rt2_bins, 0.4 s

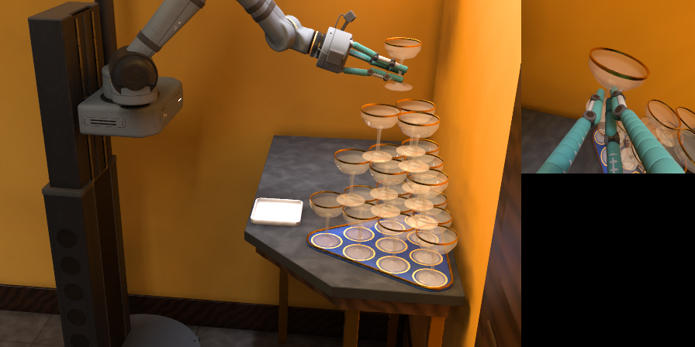R 742 15 368, 96 2 -28, 25 -50 83, 15. Base. Camera 672 -1604 801, -15 90 -40, 99 17 1

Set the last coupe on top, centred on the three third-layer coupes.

0 125 56 154 127 128 107 235 128 128 128
